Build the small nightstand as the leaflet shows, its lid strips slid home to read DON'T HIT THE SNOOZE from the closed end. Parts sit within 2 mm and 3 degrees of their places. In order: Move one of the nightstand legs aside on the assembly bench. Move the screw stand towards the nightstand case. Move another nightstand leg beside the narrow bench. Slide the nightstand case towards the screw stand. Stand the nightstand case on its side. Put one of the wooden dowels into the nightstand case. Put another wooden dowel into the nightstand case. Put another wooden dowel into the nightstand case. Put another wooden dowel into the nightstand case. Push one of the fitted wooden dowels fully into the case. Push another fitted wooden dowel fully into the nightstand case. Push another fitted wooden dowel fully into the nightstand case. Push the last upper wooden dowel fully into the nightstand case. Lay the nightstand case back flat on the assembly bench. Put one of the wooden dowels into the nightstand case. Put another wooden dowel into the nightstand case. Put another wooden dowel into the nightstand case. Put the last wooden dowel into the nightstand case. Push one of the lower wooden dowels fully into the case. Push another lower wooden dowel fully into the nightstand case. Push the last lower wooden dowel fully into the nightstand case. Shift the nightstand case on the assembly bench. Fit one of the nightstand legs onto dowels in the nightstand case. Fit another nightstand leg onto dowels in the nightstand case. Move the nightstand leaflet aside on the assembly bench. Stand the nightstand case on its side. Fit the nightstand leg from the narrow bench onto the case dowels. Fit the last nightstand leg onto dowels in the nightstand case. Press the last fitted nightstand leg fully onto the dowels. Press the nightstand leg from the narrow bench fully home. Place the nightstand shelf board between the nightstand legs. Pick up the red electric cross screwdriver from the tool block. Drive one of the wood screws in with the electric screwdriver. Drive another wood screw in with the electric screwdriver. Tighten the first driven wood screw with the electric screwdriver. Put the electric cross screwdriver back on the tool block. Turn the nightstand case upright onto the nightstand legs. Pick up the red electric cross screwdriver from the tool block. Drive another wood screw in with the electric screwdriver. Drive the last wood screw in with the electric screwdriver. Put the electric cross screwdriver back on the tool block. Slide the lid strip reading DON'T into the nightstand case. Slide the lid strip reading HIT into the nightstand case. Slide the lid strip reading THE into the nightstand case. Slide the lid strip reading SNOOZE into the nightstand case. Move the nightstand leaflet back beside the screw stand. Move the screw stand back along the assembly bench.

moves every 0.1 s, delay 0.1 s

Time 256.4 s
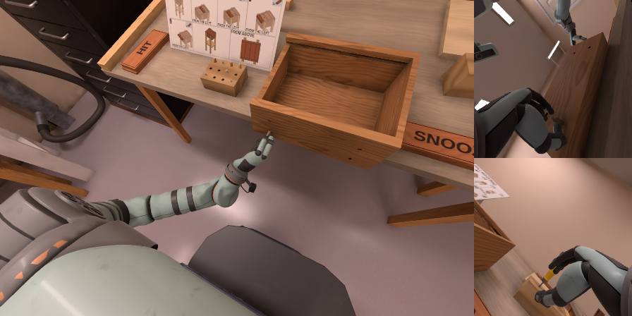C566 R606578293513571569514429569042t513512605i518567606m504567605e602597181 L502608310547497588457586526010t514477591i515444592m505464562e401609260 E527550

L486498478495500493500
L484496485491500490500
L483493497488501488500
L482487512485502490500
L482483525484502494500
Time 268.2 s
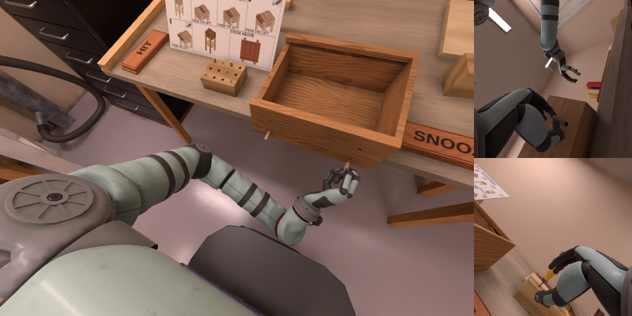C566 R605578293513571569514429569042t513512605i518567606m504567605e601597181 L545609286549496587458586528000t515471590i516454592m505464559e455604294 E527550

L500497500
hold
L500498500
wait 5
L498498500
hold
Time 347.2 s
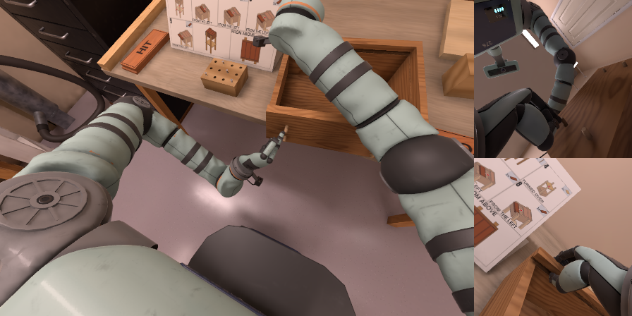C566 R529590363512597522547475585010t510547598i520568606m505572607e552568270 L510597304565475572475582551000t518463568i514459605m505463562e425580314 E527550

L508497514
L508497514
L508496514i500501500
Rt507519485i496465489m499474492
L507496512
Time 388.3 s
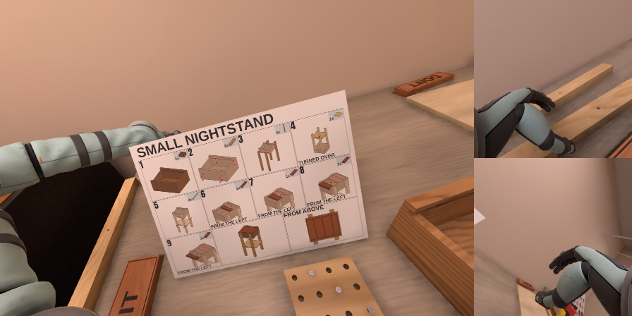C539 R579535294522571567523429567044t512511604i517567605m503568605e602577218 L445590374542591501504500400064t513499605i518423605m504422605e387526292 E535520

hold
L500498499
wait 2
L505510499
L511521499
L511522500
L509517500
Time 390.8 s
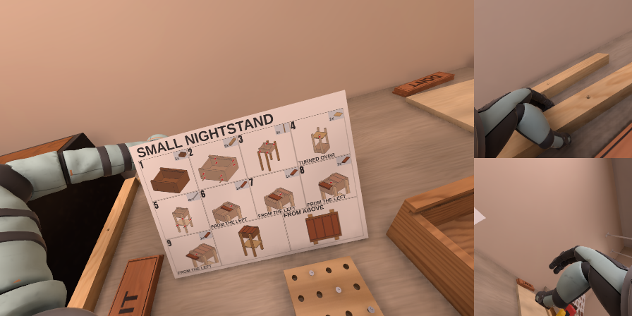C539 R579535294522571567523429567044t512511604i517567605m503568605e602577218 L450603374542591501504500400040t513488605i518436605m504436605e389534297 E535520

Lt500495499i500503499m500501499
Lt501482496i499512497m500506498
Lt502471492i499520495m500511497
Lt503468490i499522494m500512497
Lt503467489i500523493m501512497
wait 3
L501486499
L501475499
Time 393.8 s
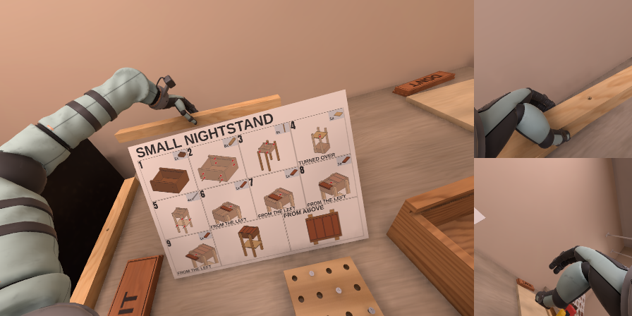C539 R579535293522571567523429567044t512511604i517567605m503568605e602577217 L448559386544590494505491400034t514485605i519439605m503439605e393530300 E535520

L504454473503500501500
L504454475504500501500
L503453480504501501500
L502459487504501500500
L501468493504500500500
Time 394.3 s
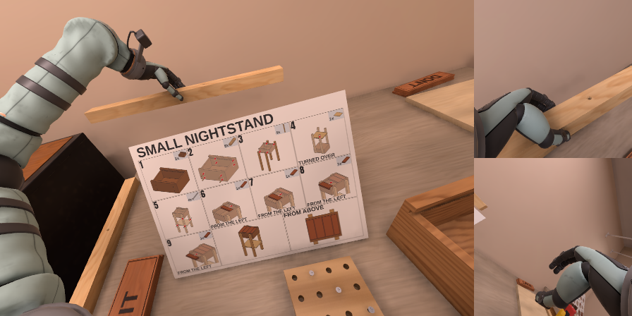C539 R579535294522571567523429567044t512511604i517567605m503568605e602577218 L450537376542591499505496400034t514485605i519439605m503439605e391526297 E535520

L501481496
hold
hold
hold
hold
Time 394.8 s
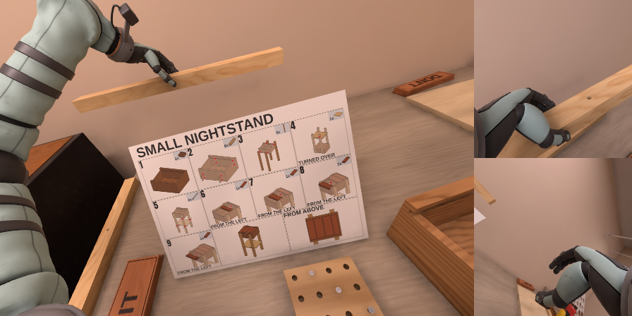C539 R579535294522571567523429567044t512511604i517567605m503568605e602577218 L450529374542591502505500400034t514485605i519439605m503439605e393526298 E535520

hold
hold
L500497497
hold
L500497498
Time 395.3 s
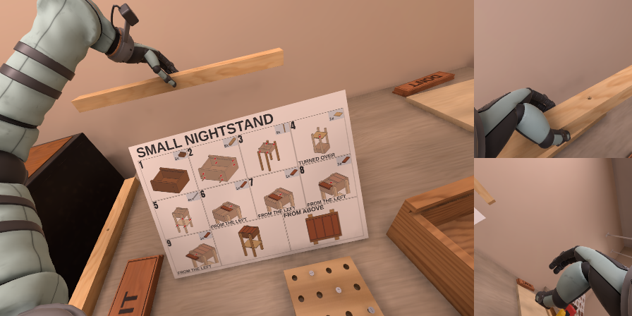C539 R579535294522571567523429567044t512511604i517567605m503568605e602577217 L450529374542591502505500400034t514485605i519439605m503439605e392526298 E535520

hold
R500498498 L500496498
R500493497e499496497 L499492497e502497502
R499486496501500500500e498489494 L499485496501500500500e502491501
R498480495e496483491 L498479495e502485501
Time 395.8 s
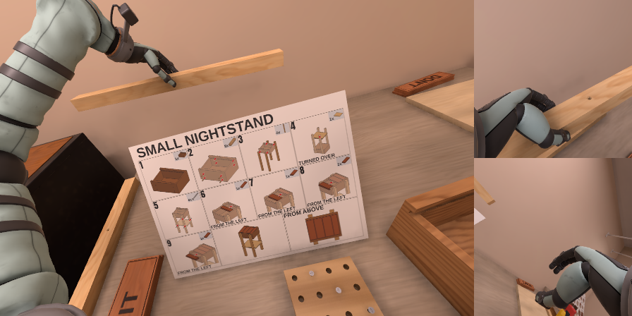C539 R579535294522571567523429567044t512511604i517567605m503568605e602577217 L450529374542591502504500400034t514485605i519439605m503439605e393526298 E535520

R499477496e494479489 L498475496e503482502
R499473497500500499500e493475489 L500472497501500499500e504479503
R500470498e493473491 L500470498e506479503
R500474498500500500500e493476491 L500473498t503466488i498522493m501512496e506479503
R501478499e493479490 L501476498e505479502
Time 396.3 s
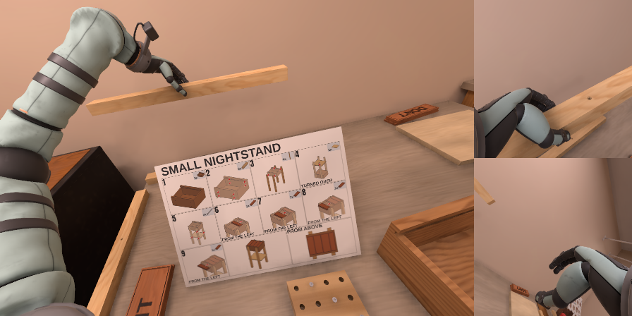C536 R585538299524570568523428566044t512511604i517567605m503568605e604579220 L457531382543590502503501400034t514485605i519439605m503439605e399531307 E535520

R501480499e493480490 L501478498e505480501
R500479498e493479491 L500478498e505480501
R500480498e493480491 L500478498e505480501
R500479498e493480492 L501478498e506480501
R501479498e493480493 L501478499e506480501
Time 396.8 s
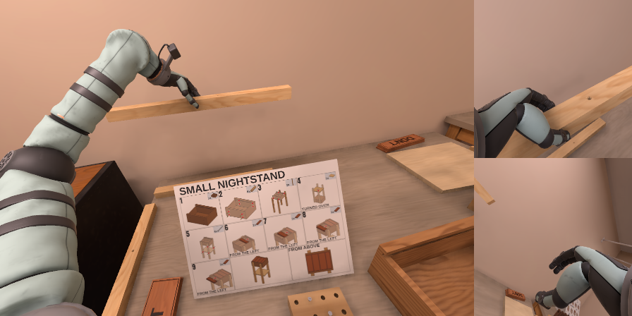C532 R591543307524570567524428566044t512511604i517567605m503568605e605583222 L464536390543590502502501400034t514485605i518439605m504439605e406536315 E535520

R501481499e493480493 L500479499e506481501
R501480499e493480494 L501479498e506481501
R501479499e493480495 L500479498e507481501
R500481498e493481494 L500480499500500501500e507481501
R500481498e493480494 L501479499e507481501
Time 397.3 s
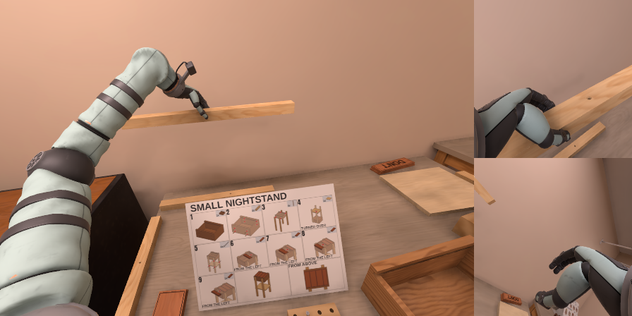C529 R596547313525570567524428566044t512511604i517567605m503568605e606586224 L470540398543590501501501400034t514485605i518439605m504439605e413540322 E535520

R501480499500500501500e493480496 L501478498500500500500e507481500
R501481499e492481497 L501480498e507482500
R501485499e492484496 L501484499e506483500
R501491499e492488495 L501489499500500500500e505487500
R501496499499500500500e494496498 L501494499
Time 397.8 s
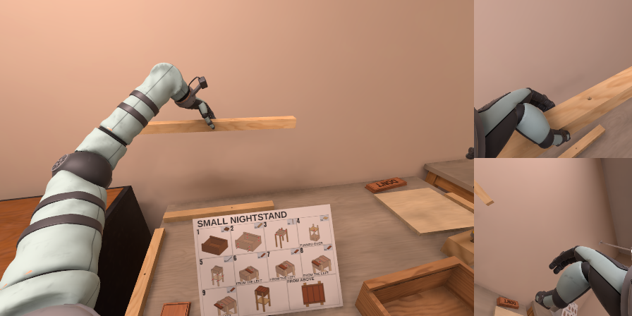C527 R601551320524570567525429565044t512511604i517567605m503568605e607590227 L475545405543590501500500400034t514485605i518439605m504439605e420543328 E535520

R501499499 L501497499
L500498499500500501500
hold
hold
hold
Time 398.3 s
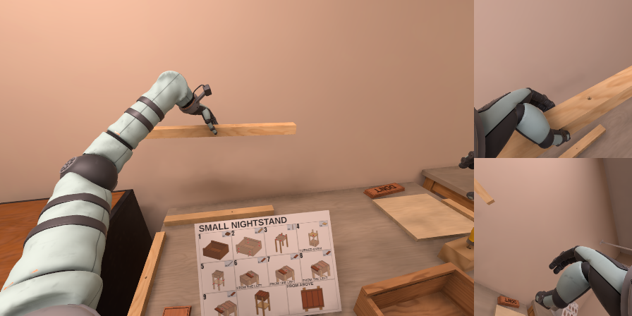C526 R603554321524571566525430566044t512511604i517567605m503568605e606592228 L477548407542591500500500400034t514485605i518439605m504439605e421545329 E535520

B500497502
B499492505
B498486509
B498479513
B498472517
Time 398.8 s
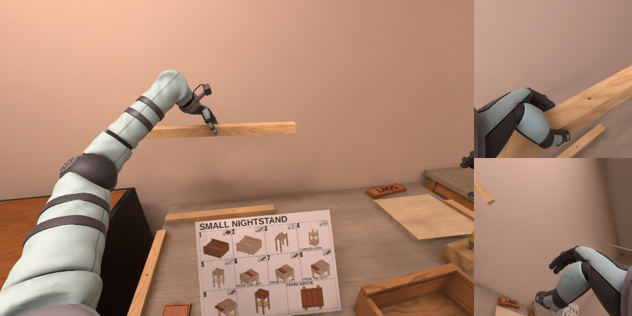C527 R603554321524571566525430566044t512511604i517567605m503568605e607592227 L477548406542591500500500400034t514485605i518439605m504439605e422544328 E535520

B497466520
B496460524
B496455528
B496450531
B495446533
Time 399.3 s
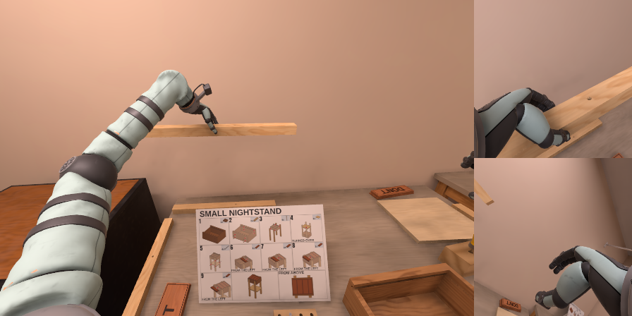C526 R603554321524571566525429566044t512511604i517567605m503568605e607592227 L477548406542591500500500400034t514485605i518439605m504439605e422545329 E535520

L502496497 B495441536
Lt502466488i498522493m501512496 B495437538
B495434540
B495433541
B495430543
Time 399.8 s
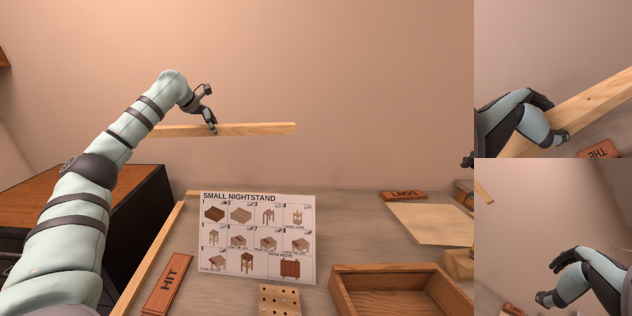C526 R603554321524571566525429566044t512511604i517567605m503568605e609592227 L477547407542591500500500400034t513485604i516439605m504439605e423545326 E535520

B495429544
B495429544
B495428543
B495428543
B495430543
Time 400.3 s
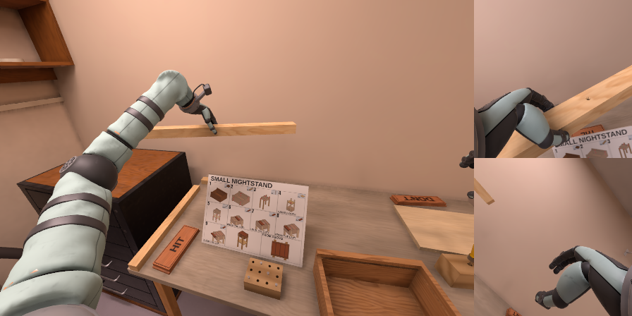C526 R603554321524571566525429566044t512511604i517567605m503568605e609592227 L477547407542591500500500400034t512485604i516439605m505439605e423545326 E535520

B495432542
B495434540
B496437538
B496441536
B496445534
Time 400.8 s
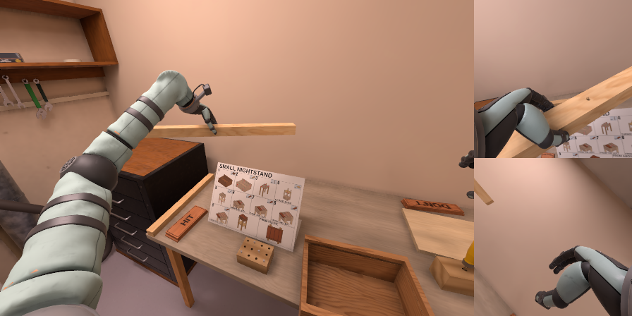C526 R603554321524571566525429566044t512511604i517567605m503568605e606592229 L477547407542591500500500400034t512485604i516439605m505439605e421545330 E535520

B496450531
B496455528
B496460525
B497466521
B498472517
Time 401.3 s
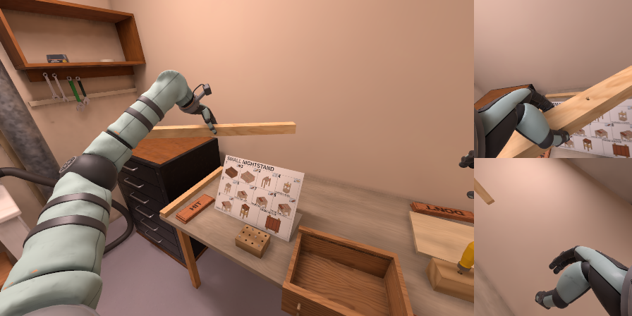C526 R602554321524571566525429566044t512511604i517567605m503568605e606592229 L477547407542591500500500400034t512485604i516439605m505439605e421545330 E535520

B498478513
B498485509
B499492505
hold
hold
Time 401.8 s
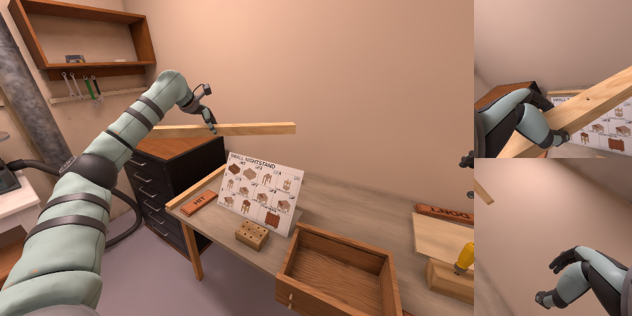C526 R602554321524571566525429566044t512511604i517567605m503568605e605592229 L477547407542591500500500400034t512485604i516439605m505439605e420545330 E535520

hold
hold
hold
hold
E491514
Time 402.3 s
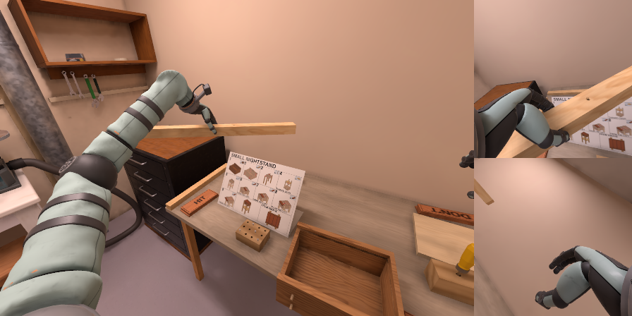C526 R603554321524571566525429566044t512511604i517567605m503568605e606592228 L477547407542591500500500400034t512485604i516439605m505439605e421545329 E535520

E472541
E449575
E430602
E423614
E428605
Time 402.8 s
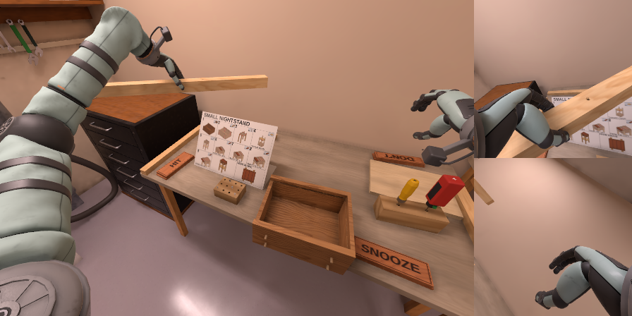C546 R579546344509571570510429570044t512511604i517567605m503568605e604584254 L438540400541591509522500403034t512485604i516439605m505439605e401537312 E522539

E447578
hold
hold
hold
hold
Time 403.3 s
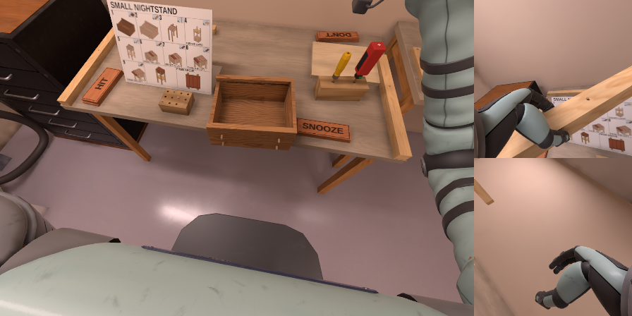C565 R552540364493571570494429571044t512511604i517567605m503568605e595578282 L401534387538591518543500410034t512485604i516439605m505439605e384531293 E509558

hold
hold
hold
L497499494501503505500
L494501490503507510500
L493503487504509513500
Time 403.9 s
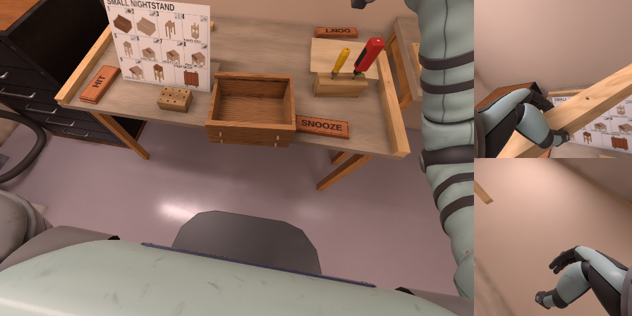C566 R551540364493571570494429571044t512511604i517567605m503568605e595578282 L399534385534592518541503409034t512485604i516439605m505439605e383531292 E509558

L494505485504510514500
L495508484503511514500
L497510484503511514500
L501513484504511514500
L503515483504511514500
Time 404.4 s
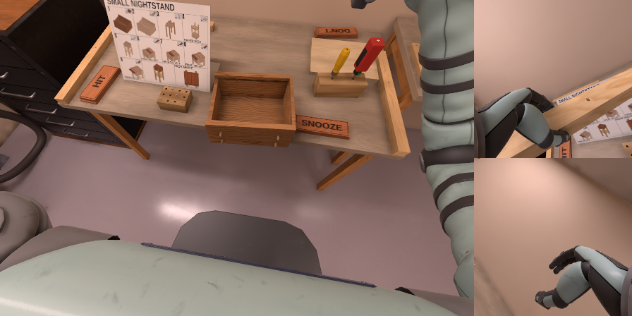C566 R551540365493571570494429570044t512511604i517567605m503568605e595578282 L396540378512597521519518404034t512485604i516439605m505439605e377532282 E509558

L505517482503512514500
L506518482503512513500
L508521482503512513500
L511524481503512513500
L514526480503513513500t504466488i501522494m499512496
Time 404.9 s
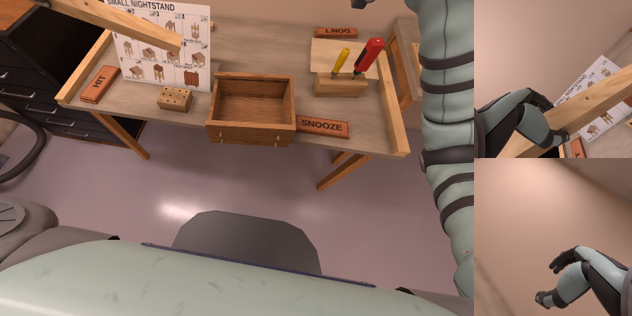C566 R551540365493571570494429570044t512511604i517567605m503568605e595578282 L398552370492596527491527404034t513485604i516439605m505439605e371527269 E509558

L516528480503513512500
L518531479503513512500
L520533479502513512500
L523536479502514512500
L525539478503514511500
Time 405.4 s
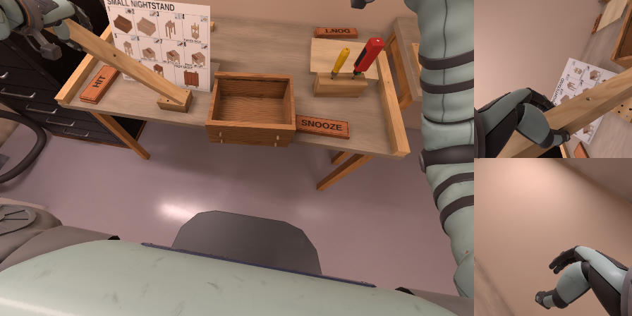C565 R551540365493571570494429570044t512511604i517567605m503568605e595578283 L407571360477590537461526412034t514485605i517439606m503439605e371520261 E509558

L526540478503514510500
L527540478503514510500
L527540479503513510500
L527540479503512509500
L528541480503512508500
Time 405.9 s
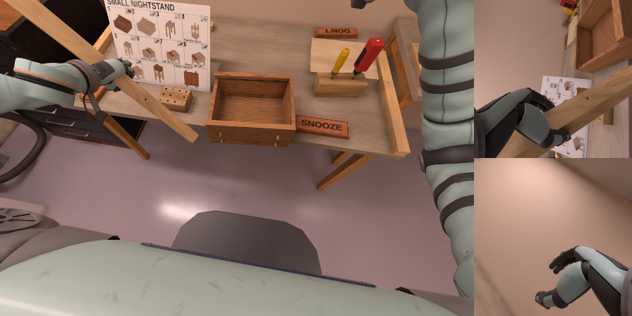C566 R551540365493571570494429571044t512511604i517567605m503568605e595578283 L422597348471582550434520428034t514485605i517439606m503439605e369534265 E509558

L528541480503512508500
L528541481503512508500e501545509
L528540481503512507500
L528540481503512506500
L528541481503511506500
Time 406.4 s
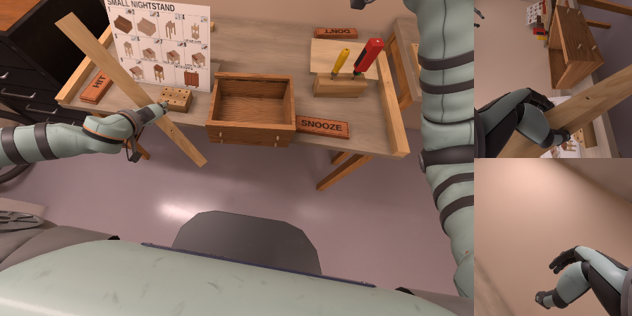C565 R551540365493571570494429571044t512511604i517567605m503568605e595578282 L437621339473574561417514446034t514485605i517439606m503439605e370560269 E509558

L527541482504511505500t501466488i500522493
L527542482504511505500
L527542482503511505500
L527542483503511504500e518536498
L526542483504511504500e519534497
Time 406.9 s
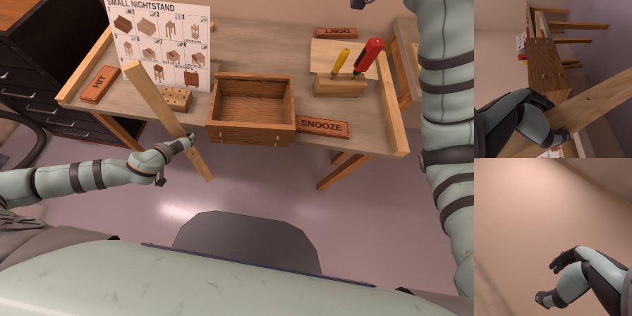C565 R551540365493571570494429571044t512511604i517567605m503568605e595578283 L451642331479568570408509463034t514485605i518439606m503439605e376580267 E509558

L525542483504510504500e520534494
L525543483504510503500e522533492
L524543483505511503500e524531491
L523544483506511503500e526529490
L522544484506510502500e528528491
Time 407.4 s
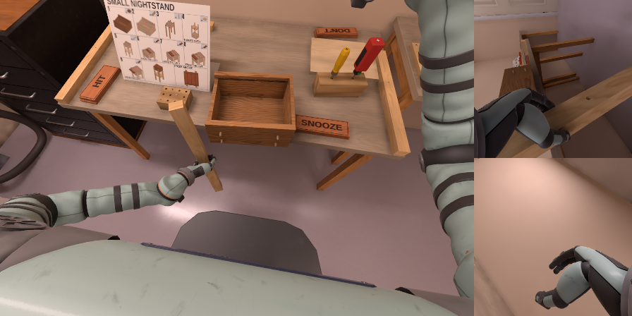C566 R551540365493571570494429571044t512511604i517567605m503568605e595578283 L465667323490560580402506483034t514485605i518439606m503439605e388599262 E509558

L520545484506510502500e531526494
L519547484506510502500e534523500
L518547484507510501500e539520507
L516544487508510501500
L512530502506507501500
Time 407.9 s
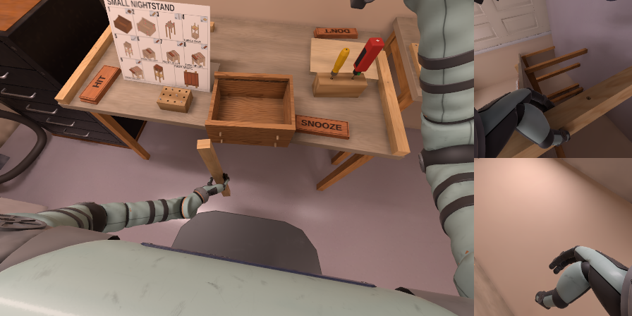C565 R551540365493571570494429571044t512511604i517567605m503568605e595578283 L477696314506546588400504505034t514485604i518439606m503439605e411615262 E509558

L507515517503504501500
L503506520
L501500516
L500498508
L499498502t500467488
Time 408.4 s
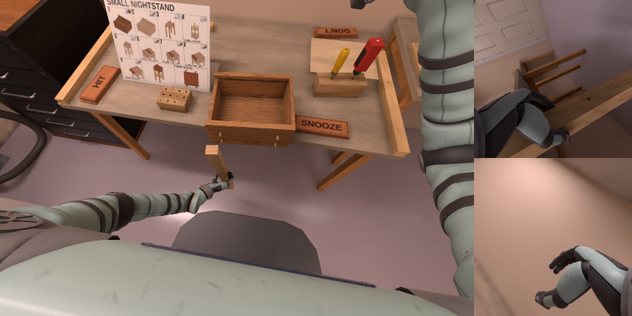C565 R551540365493571570494429571044t512511604i517567605m503568605e594578282 L479700322509544589400503509034t514485605i518439606m503439605e420616267 E509558

hold
hold
hold
hold
L499498500
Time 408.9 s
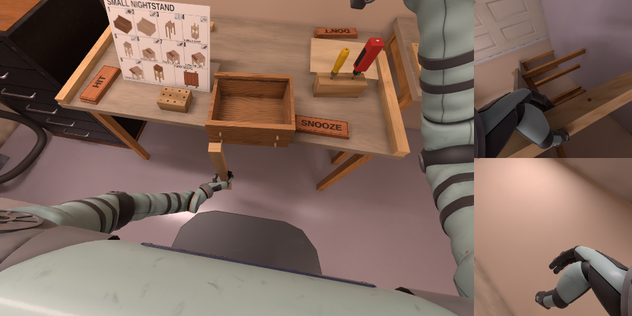C565 R551540365493571570494429570044t512511604i517567605m503568605e594578283 L479700323509544589400503508034t512485604i518439606m503438605e420616268 E509558

hold
L499497500
hold
hold
hold
